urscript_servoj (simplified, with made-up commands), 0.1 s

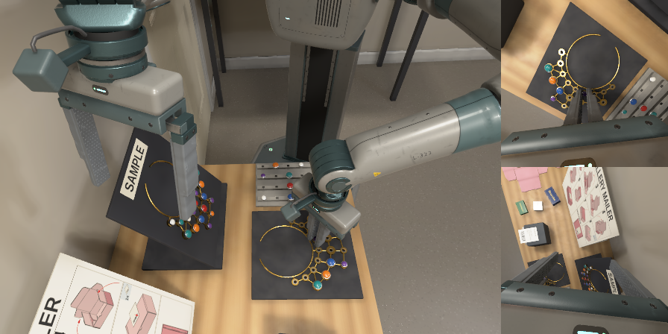R joints 102 0 -67 41 71 -103 38, 808 -31 352, 25 0 -97, 0 -100 0, 128. L joints 100 32 -119 98 95 -66 37, 619 185 19, 0 0 -100, -43 -90 0, 11. Torso joints 708. Base. Camera 961 211 697, -55 -28 -79, -40 91 -5
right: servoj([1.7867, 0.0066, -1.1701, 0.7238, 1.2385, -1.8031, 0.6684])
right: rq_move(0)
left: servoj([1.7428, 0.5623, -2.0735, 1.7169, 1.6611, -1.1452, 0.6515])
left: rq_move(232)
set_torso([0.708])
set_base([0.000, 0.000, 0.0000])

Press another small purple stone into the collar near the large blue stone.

right: servoj([1.7877, 0.0022, -1.1710, 0.7121, 1.2377, -1.8005, 0.6617])
left: servoj([1.7254, 0.5588, -2.0771, 1.7070, 1.6505, -1.1350, 0.6503])
left: rq_move(254)
set_base([0.000, 0.000, -0.0004])
